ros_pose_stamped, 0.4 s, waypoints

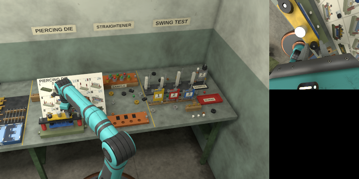R 403 198 146, 0 0 -100, 97 -25 0, 34. Base. Camera -685 -33 1300, 74 -12 -67, -13 -99 3
pose: {position: {x: 0.4033, y: 0.1978, z: 0.1460}, orientation: {x: -0.790, y: -0.613, z: 0.000, w: 0.002}}
gripper: {position: 0.0345}
base: {forward: 0.0000, left: 0.0000, turn_left: 0.000}

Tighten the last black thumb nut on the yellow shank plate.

pose: {position: {x: 0.4032, y: 0.1976, z: 0.1461}, orientation: {x: -0.429, y: -0.903, z: 0.002, w: 0.003}}
base: {forward: 0.0000, left: -0.0002, turn_left: -0.001}
